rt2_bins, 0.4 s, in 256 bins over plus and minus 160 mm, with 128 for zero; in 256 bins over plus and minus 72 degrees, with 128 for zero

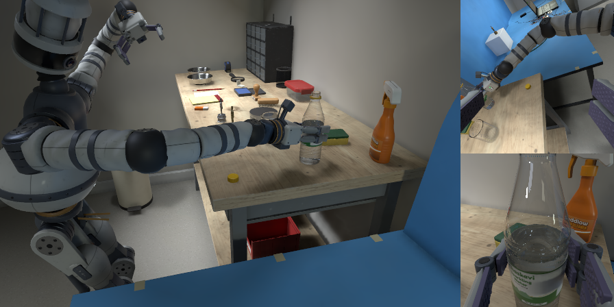R 725 -175 1001, 92 34 -21, 34 -94 0, 59. L 270 81 1220, 20 -88 -44, -90 1 -43, 120. Camera 317 -929 1352, 18 87 -45, 98 -22 -3

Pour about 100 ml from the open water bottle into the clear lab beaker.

0 127 128 133 128 128 128 149 128 128 128 128 128 128 0
